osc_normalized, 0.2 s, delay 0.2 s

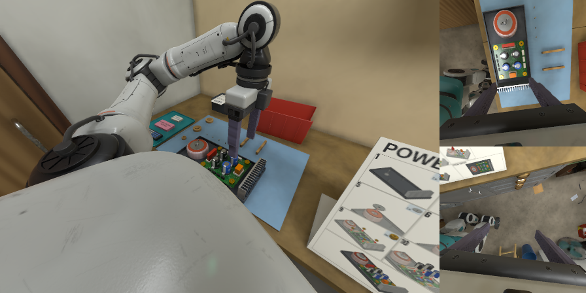R 275 -416 216, 0 0 -100, 0 -100 0, 128. L 342 305 166, -1 0 -100, 93 36 -1, 90. Base. Head 58 42. Camera 115 71 440, 40 63 -67, 84 -54 0

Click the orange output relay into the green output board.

done
